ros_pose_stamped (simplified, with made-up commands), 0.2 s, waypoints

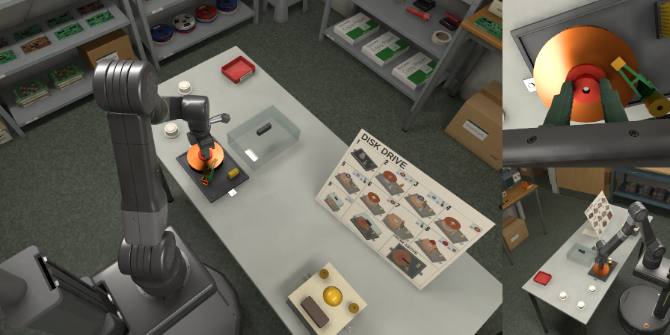R 395 261 72, 0 0 -100, -21 -98 0, 30. Base. Camera 81 -389 1100, 33 41 -85, 79 -62 1
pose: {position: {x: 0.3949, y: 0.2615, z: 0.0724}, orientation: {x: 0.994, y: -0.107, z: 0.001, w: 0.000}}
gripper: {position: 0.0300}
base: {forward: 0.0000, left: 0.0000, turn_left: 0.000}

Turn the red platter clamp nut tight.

pose: {position: {x: 0.3943, y: 0.2608, z: 0.0718}, orientation: {x: 0.939, y: -0.345, z: 0.001, w: 0.001}}
gripper: {position: 0.0175}
base: {forward: -0.0001, left: 0.0001, turn_left: 0.000}
